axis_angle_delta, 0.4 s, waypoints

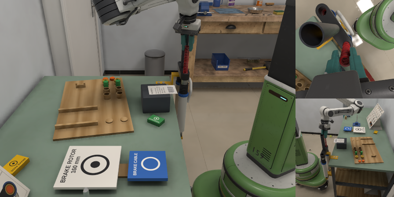R 238 -308 210, -17 -15 -97, -66 75 0, 21. Base. Camera 840 590 558, -36 -79 -49, -91 42 0

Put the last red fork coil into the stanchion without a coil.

position: 0.0 0.0 -4.4; gripper: 1.1
base: 0.0 0.0 0.0
